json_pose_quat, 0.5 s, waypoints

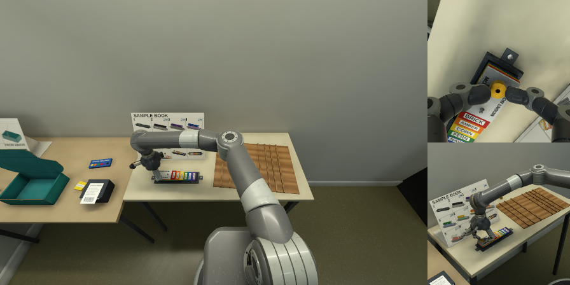R 504 477 55, -1 -1 -100, 89 46 -2, 17, tips 0 -22 158, 30 120 160, 0 18 160, -30 117 164. Base. Camera 18 157 895, 65 0 -76, 1 -100 0
{"arm": {"position": [0.504, 0.477, 0.055], "rotation": [0.003, -0.517, -0.856, 0.007], "gripper": 0.017, "thumb": [0.000, -0.022, 0.158], "index": [0.030, 0.120, 0.160], "middle": [0.000, 0.018, 0.160], "ring": [-0.030, 0.117, 0.164]}, "base": [0.000, 0.000, 0.000]}

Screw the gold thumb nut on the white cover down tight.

{"arm": {"position": [0.504, 0.476, 0.054], "rotation": [0.005, -0.787, -0.617, 0.006], "gripper": 0.002, "thumb": [0.000, -0.017, 0.156], "index": [0.030, 0.105, 0.171], "middle": [0.000, 0.010, 0.157], "ring": [-0.030, 0.105, 0.172]}}
